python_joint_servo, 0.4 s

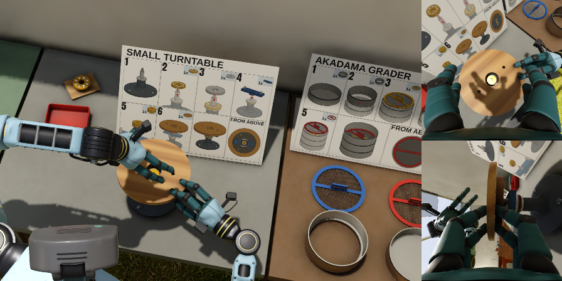R joints 16 15 -22 94 109 -58 102, 484 31 130, 14 99 10, 1 10 -100, 5, tips 19 -11 130, 19 10 130, -19 10 130, -19 -11 131. L joints 98 58 -83 129 -107 71 -41, 487 120 221, 57 -27 -78, -43 -90 0, 112, tips 19 66 131, 19 -66 131, -19 -66 131, -19 66 131. Torso joints 649. Base. Camera -275 -353 1717, 50 21 -84, 49 -87 8
right.servo_j([0.280, 0.264, -0.391, 1.643, 1.899, -1.015, 1.778])
right.gripper.move(0.005)
right.move_thumb(0.019, -0.011, 0.130)
right.move_index(0.019, 0.010, 0.130)
right.move_middle(-0.019, 0.010, 0.130)
right.move_ring(-0.019, -0.011, 0.131)
left.servo_j([1.717, 1.017, -1.452, 2.245, -1.860, 1.240, -0.714])
left.gripper.move(0.112)
left.move_thumb(0.019, 0.066, 0.131)
left.move_index(0.019, -0.066, 0.131)
left.move_middle(-0.019, -0.066, 0.131)
left.move_ring(-0.019, 0.066, 0.131)
torso.move(0.649)
base.move(0.000, 0.000, 0.000)

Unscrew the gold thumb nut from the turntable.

right.servo_j([0.293, 0.281, -0.374, 1.706, 1.904, -1.000, 1.846])
right.gripper.move(0.000)
right.move_thumb(0.019, 0.021, 0.109)
right.move_index(0.019, -0.034, 0.090)
right.move_middle(-0.019, -0.034, 0.091)
right.move_ring(-0.019, 0.034, 0.090)
left.servo_j([1.717, 1.017, -1.452, 2.246, -1.862, 1.239, -0.713])
